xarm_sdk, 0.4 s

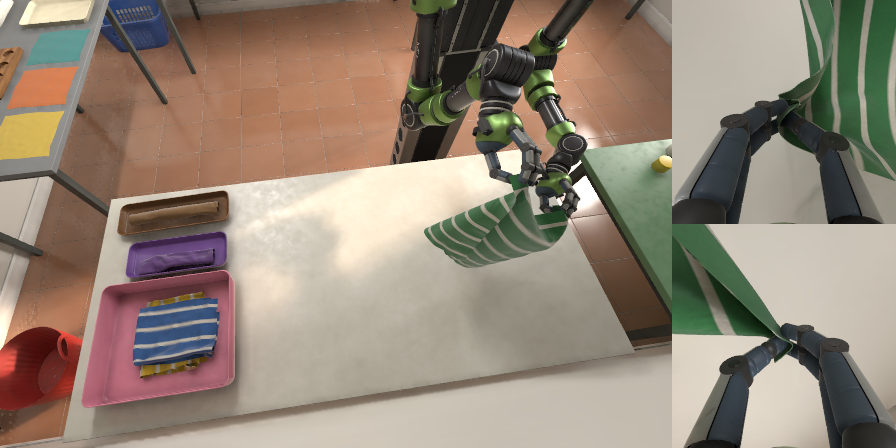R 571 -185 570, 100 0 4, -3 51 86, 0, tips 0 -3 146, 12 5 147, -12 6 147. L 541 76 314, 86 -39 33, 3 -61 -79, 0, tips 0 4 146, 12 -4 148, -12 -4 148. Base. Camera 844 -563 1057, -44 6 -90, 16 99 -1
right.set_servo_cartesian([571.1, -185.0, 570.2, 87.4, 30.4, 88.4])
right.set_gripper_position(0)
right.move_thumb(0.0, -3.4, 145.9)
right.move_index(11.5, 4.7, 147.2)
right.move_middle(-11.5, 5.5, 147.2)
left.set_servo_cartesian([541.2, 75.6, 314.5, -67.3, -31.2, -126.5])
left.set_gripper_position(0)
left.move_thumb(0.0, 4.2, 145.9)
left.move_index(11.5, -4.5, 147.8)
left.move_middle(-11.5, -4.0, 147.5)
base.move(0.0, 0.0, 0.0)

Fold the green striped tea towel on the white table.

right.set_servo_cartesian([569.5, -218.6, 527.0, 92.3, 18.9, 93.1])
right.move_thumb(0.0, 15.6, 134.6)
right.move_index(11.5, -11.0, 139.4)
right.move_middle(-11.5, -9.6, 139.6)
left.set_servo_cartesian([545.4, 100.3, 344.4, -68.9, -38.9, -134.9])
left.move_thumb(0.0, -13.9, 136.2)
left.move_index(11.5, 12.0, 140.2)
left.move_middle(-11.5, 10.7, 140.3)
base.move(0.0, -0.1, 0.0)
